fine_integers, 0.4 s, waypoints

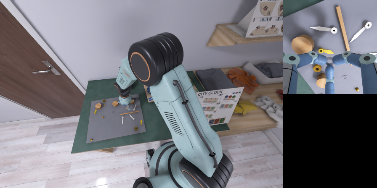R 400 268 59, 0 1 -100, -70 72 1, 14, tips 0 -15 132, 13 7 132, -13 7 132. Base. Head -7 56. Camera 40 201 733, 56 -7 -83, -13 -99 0
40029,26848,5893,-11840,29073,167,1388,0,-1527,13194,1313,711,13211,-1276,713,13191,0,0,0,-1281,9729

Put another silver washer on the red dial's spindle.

41060,16842,7048,-9052,30173,81,0,0,-1348,13096,1012,608,13011,-974,600,13010,-2,3,0,-1283,9727
